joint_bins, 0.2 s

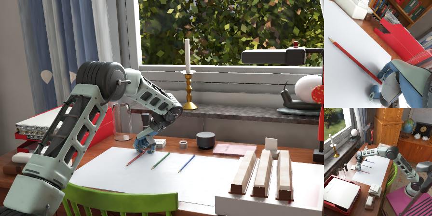R joints -38 45 1 75 39 70 -113, 755 454 -2, 0 0 -100, -70 71 0, 11, tips 14 22 90, 15 56 90, 5 36 63, -8 34 55, -18 33 50. Camera 291 -996 564, 34 91 -25, 93 -36 -5

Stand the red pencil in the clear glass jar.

128 127 128 127 128 129 129 37 128 128 128 128 128 128 128 128 128 128 128 128 128 128 128
